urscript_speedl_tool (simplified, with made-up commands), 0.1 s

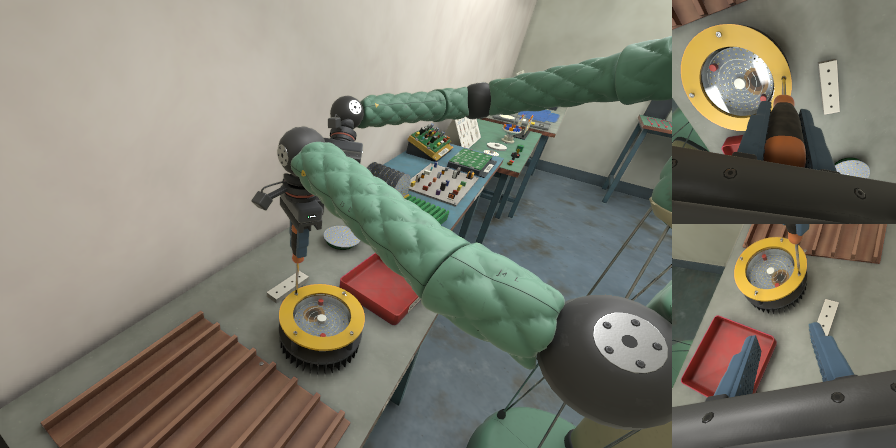R 32 392 792, -10 71 -70, -99 0 13, 50. L -38 439 594, 0 100 -1, -44 0 90, 27. Base. Camera 658, 5 53 84, 100 -9 0

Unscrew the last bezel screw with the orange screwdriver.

right: speedl(in_tool([0.000, 0.000, 0.000, 0.00, 0.00, 0.00]), a=5)
right: rq_move(140)
left: speedl(in_tool([-0.003, 0.001, -0.001, -0.06, 0.03, -1.90]), a=5)
left: rq_move(255)
set_base([0.000, 0.000, 0.00])
